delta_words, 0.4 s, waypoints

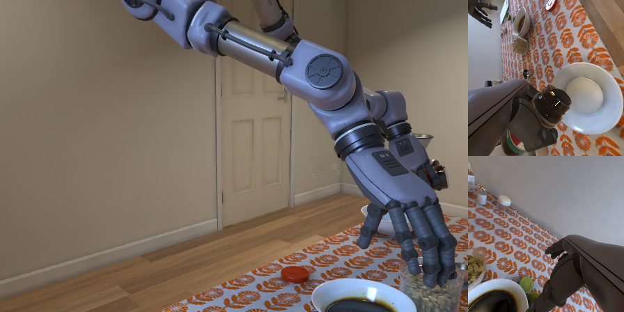R 211 224 518, 0 100 0, 55 0 -83, 96, tips 15 -12 123, 26 105 124, 5 106 125, -16 106 122, -40 102 103. L 442 274 1011, 52 83 18, 22 -34 92, 25, tips 15 -21 123, 22 -63 125, 5 -60 125, -13 -68 122, -34 -76 109. Base. Camera 380, 0 18 98, 100 1 0

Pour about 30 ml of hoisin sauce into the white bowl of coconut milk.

R right 0 L up 1 close 15t502471493i499518494m500507496r500504499l500503500 B500500500
